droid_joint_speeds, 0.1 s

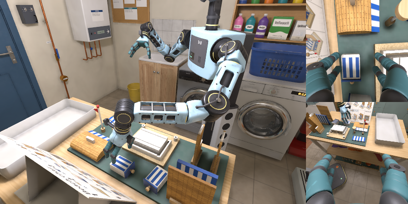R joints 6 49 26 129 -82 96 -116, 401 -251 324, 35 66 -67, 88 -47 0, 112, tips 19 -66 131, 19 66 131, -19 66 131, -19 -66 131. L joints 47 43 -39 68 -116 82 -126, 588 339 85, 18 -18 -97, -72 -69 0, 78, tips 19 47 131, 19 -47 131, -19 -47 131, -19 47 131. Torso joints 784. Base. Camera 555 846 600, -19 -84 -50, -98 22 0

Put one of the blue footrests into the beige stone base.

[0.00, 0.00, 0.00, 0.00, 0.00, 0.00, 0.00, 0.00, 0.000, 0.000, 0.000, 0.000, 0.000, 0.000, 0.000, 0.000, 0.000, 0.000, 0.000, 0.000, -0.20, 0.18, 0.13, 0.16, 0.15, -0.14, -0.04, 0.30, 0.000, 0.000, 0.000, 0.000, 0.000, 0.000, 0.000, 0.000, 0.000, 0.000, 0.000, 0.000, 0.000, 0.000, 0.000, 0.00]
